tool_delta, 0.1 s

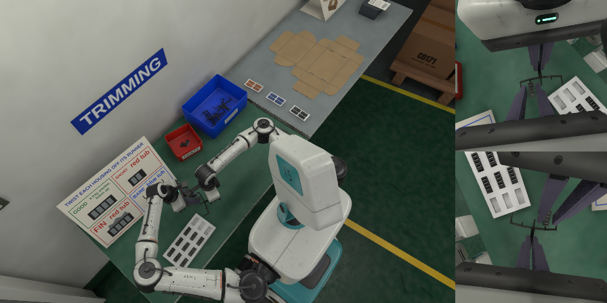R -125 1283 453, 0 100 -1, -45 0 89, 6. L -196 1277 449, 42 88 20, 44 0 -90, 23. Base. Camera 2141, -4 88 47, 100 4 0

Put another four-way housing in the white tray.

R500500500500500500494 L500500500500500500477 B500500500
